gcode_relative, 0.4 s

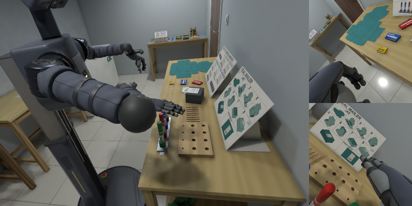R 426 -145 187, 21 -4 -98, 95 -23 21, 30, tips 56 104 75, 27 144 97, 5 153 102, -17 145 97, -40 123 85. L 411 460 225, 0 0 -100, -65 -76 0, 28, tips 15 -25 124, 23 -68 126, 6 -68 125, -10 -40 66, -22 -39 60. Base. Camera 330 -768 657, 10 85 -52, 97 -19 -13

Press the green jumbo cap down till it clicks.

T1 G91 G1 X11.3 Y1.8 Z-20.4 A-3.3 B-13.4 C7.5 S29.6
T2 G91 G1 X0.0 Y0.0 Z0.0 A0.0 B0.0 C0.0 S27.3
